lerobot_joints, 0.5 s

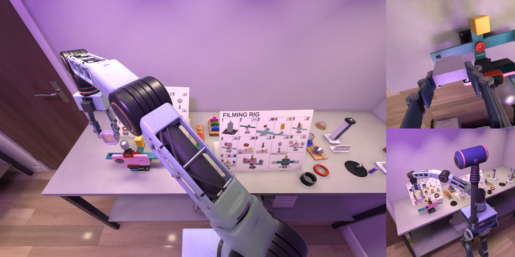R joints -49 55 -2 43 8 89 47, 433 491 225, -16 0 -99, 0 -100 0, 57. Torso joints 407. Base. Head 0 46. Camera 1 136 695, 70 0 -72, 0 -100 0
{"j1.pos": -48.5, "j2.pos": 54.6, "j3.pos": -2.2, "j4.pos": 42.8, "j5.pos": 8.5, "j6.pos": 89.1, "j7.pos": 46.7, "grip.pos": 41, "t1.pos": 407.0, "forward.pos": 0.0, "left.pos": 0.0, "turn_left.pos": 0.0, "pan.pos": 0.0, "tilt.pos": 45.8}

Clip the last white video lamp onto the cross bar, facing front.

{"j1.pos": -48.8, "j2.pos": 58.0, "j3.pos": -2.0, "j4.pos": 44.2, "j5.pos": 8.5, "j6.pos": 83.7, "j7.pos": 46.5, "grip.pos": 35, "t1.pos": 407.1, "forward.pos": 0.0, "left.pos": 0.0, "turn_left.pos": 0.0, "pan.pos": 0.0, "tilt.pos": 45.7}
